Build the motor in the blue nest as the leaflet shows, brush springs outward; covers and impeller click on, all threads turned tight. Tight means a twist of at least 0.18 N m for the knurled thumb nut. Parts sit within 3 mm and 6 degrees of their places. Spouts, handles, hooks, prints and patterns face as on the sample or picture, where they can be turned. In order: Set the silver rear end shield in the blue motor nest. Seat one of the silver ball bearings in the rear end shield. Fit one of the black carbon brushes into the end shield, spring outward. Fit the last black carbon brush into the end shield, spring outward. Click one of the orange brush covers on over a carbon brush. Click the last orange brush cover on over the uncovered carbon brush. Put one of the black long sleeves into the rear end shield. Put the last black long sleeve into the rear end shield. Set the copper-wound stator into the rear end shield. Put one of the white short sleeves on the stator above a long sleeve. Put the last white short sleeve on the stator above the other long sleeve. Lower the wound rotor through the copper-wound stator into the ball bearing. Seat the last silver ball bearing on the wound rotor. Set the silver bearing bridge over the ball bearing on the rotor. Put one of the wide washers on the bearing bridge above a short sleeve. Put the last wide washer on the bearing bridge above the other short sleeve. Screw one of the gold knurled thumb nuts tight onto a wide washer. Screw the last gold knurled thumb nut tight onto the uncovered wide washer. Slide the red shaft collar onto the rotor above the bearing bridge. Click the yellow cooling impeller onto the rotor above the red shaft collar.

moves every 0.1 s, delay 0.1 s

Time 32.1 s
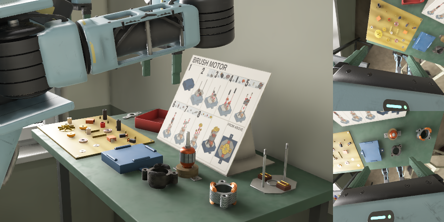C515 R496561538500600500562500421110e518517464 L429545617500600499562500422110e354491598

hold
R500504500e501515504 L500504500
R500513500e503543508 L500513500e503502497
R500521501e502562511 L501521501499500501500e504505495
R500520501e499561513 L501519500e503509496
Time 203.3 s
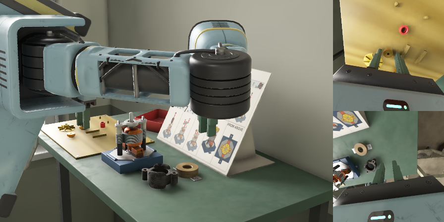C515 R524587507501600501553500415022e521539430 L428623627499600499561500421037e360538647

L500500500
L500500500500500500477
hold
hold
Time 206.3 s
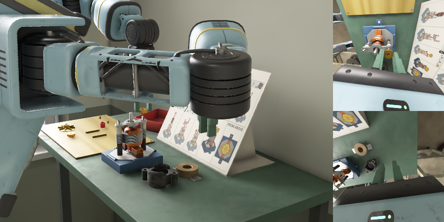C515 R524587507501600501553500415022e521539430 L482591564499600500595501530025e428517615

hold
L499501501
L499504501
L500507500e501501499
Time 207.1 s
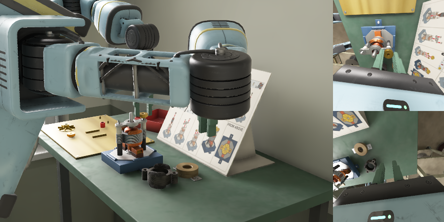C515 R524587507501600501552500415022e521539430 L482594564499600500595501530025e429518615

hold
L500502499500511500500
L500502499500525499500
L500502499500539499500
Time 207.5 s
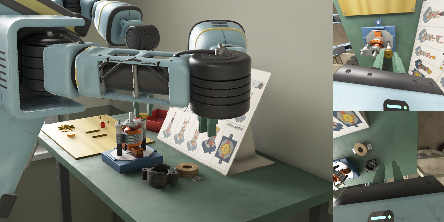C515 R524587507501600501552500415022e521539430 L482594564499600500598501520025e429519616

L500502500500550500500e500508503
L500502500500555500500
L500502500500556500500e500507502
L500502500499557500500
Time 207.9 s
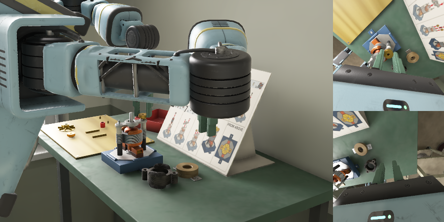C515 R524587507501600501552500415022e521539430 L482594564499600501591501459025e429521616

L500502500500557500500
L500502500500556500500e500507502
L500502500499556500500
L500502500500557500500e500505501
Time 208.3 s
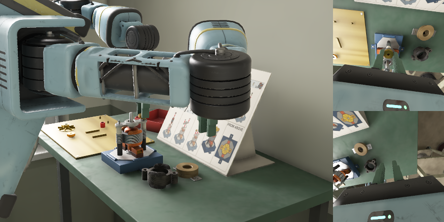C515 R524587507501600501553500415022e521539430 L482594564499600501532501405025e429525617

L500502500500557500500
L500502500499556500500
L500501499500556500500e501505500
L500501499500556500500
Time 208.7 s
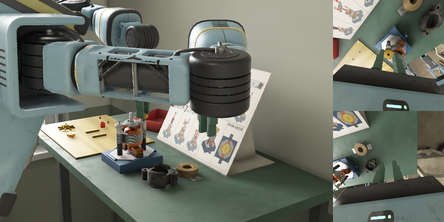C515 R524587507501600501552500415022e521539430 L482594564499600501443500418025e429527618

L500501499500556501500
L500501499500556500500e501505500
L500501499500556500500
L500501499500556501500
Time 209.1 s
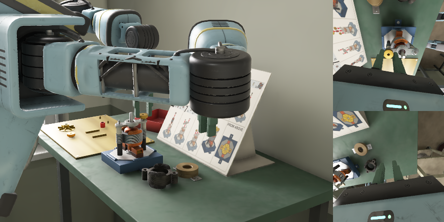C515 R524587507501600501553500415022e521539430 L482594564499600501403500476025e429529618

L500501499500556501500e500505501
L500501499500556500500
L500501500500557500500e500501500
L500501500500557500500
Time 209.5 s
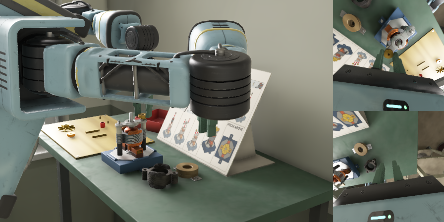C515 R524587507501600501553500415022e521540430 L482594564500600501416499555025e429531619

L500501500500556500500
L500501500500555500500
L500501500500556500500e500501500
L500501500501556500500
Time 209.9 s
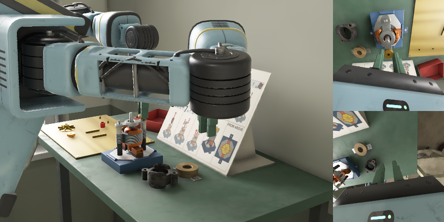C515 R524587507501600501552500415022e521539430 L482594564500600500484500599025e429533619

L500501500501552500500
L500501500500533500500
hold
L500501500501502500500
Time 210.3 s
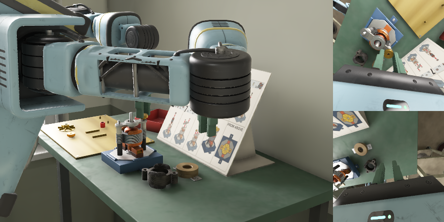C515 R524587507501600501553500415022e521539430 L482594564499600500551500586025e428534619

hold
L500501500500498500510
L500501500500488500508
L500501501501475500500e500496500
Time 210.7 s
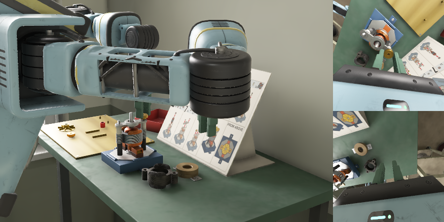C515 R524587507501600501553500415022e521539430 L482594564499600500552501585033e429534619

L500500501501461500500
L500499500500450500500
L500499499500445500500e500495499
L500500500500443500500
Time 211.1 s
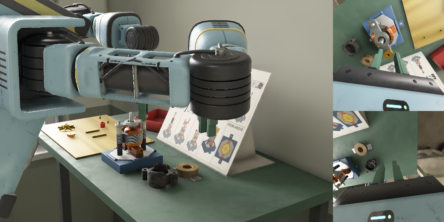C515 R524587507501600501553500415022e521539430 L482594564499600500491500600033e429532619

L500500500500443500500
L500501500500443500500e500498500
L500500500500443500500
L500499500500443500500e500493499
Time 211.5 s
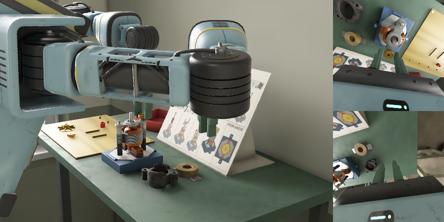C515 R524587507501600501552500415022e521539430 L482595564499600501420499560033e429531619

L500499500500444500500
L500500500500444500500
L500501500500443500500e500495499
L500500500500443500500
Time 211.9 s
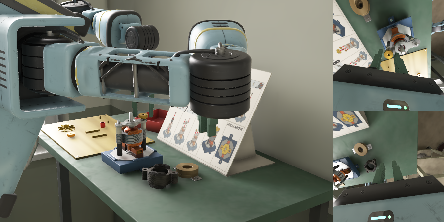C515 R524587507501600501553500415022e521539430 L482595564499600501402499481033e429529618

L500499499500443500500
L499501499500444500500e500495499
L500500500500444500500
L500500500500443500500e500495499
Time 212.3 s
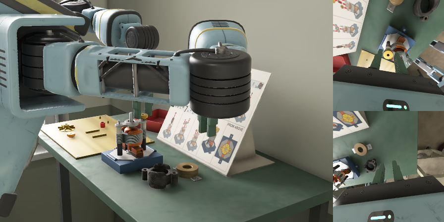C515 R524587507501600501552500415022e521539430 L482595564499600501448500415033e429527618

L500500500499443500500
L500500500499443500500e499494500
L500500500500443500500
L500500500500444500500e501491498
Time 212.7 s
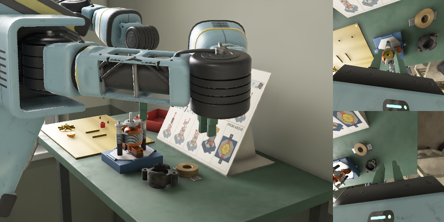C515 R524587507501600501553500415022e521539430 L482595564499600500529500404033e429525617

L500499500500444500500
L500500500500443500500
L500500500500443500500e500491497
L500500500500444500500
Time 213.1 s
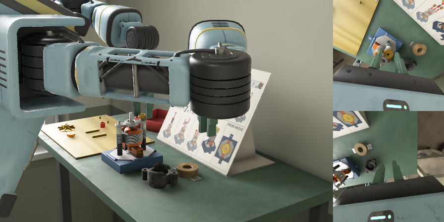C515 R524587507501600501553500415022e521539430 L482595564499600500590501457033e429521616

L500500500500444500500
L500500500500447500500e499492498
L501499500500466500500
L500500499
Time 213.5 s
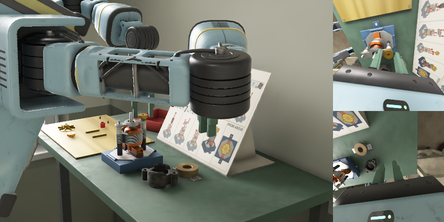C515 R524587507501600501552500415022e521539430 L482594564499600500594501533033e429518615

L500500500500498500500
hold
hold
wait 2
L500500500500512500482
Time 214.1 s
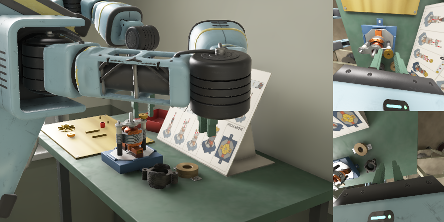C515 R524587507501600501553500415022e521539430 L482594564499600500593501537033e429518615

L500500500500525500500
L500500500500540500500e499505503
L500500500500550500500
L500500500500555500500
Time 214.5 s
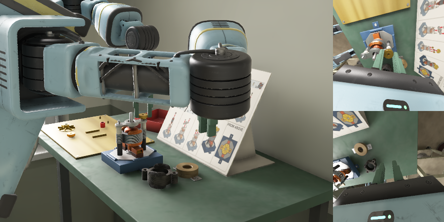C515 R524587507501600501552500415022e521539430 L482594564499600500600501494025e429521616

L500500500500557500500e499506503
L500500500500557500500
L501500500500557500500
L501500500500557500500e500507502
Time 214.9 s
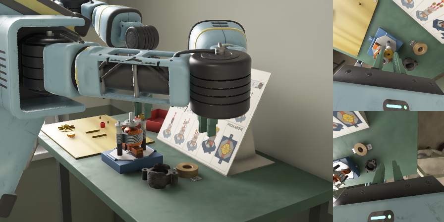C515 R524587507501600501552500415022e521539430 L482594564499600501563501422025e429524617

L501500500500557500500
L501500500500556500500e500505501
L501500500500556500500
L501500499500557500500e501505500
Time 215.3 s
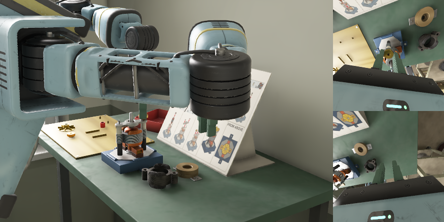C515 R524586507501600501553500415022e521539430 L482595564499600501485501401025e429527618

L500500499500557500500
L500500499500557500500e501504500
Re500498501 L500500499500557500500
L500500499500557500500
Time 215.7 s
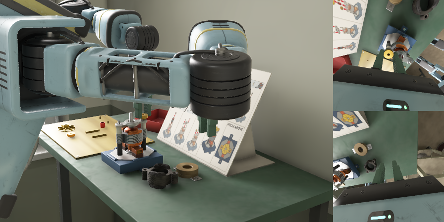C515 R524587507501600501553500415022e521540430 L482595564499600501422500437025e429529618

L500500499500557500500
L500500499500557500500e501505500
L500500499500557500500
L500500499500557500500e501502499
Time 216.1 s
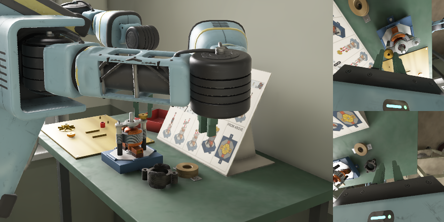C515 R524587507501600501553500415022e521540430 L482595564499600501403499526025e429531619

L499500499500557500500
L499500499500557500500
L499500499501557500500e500501500
L499500499500557500500
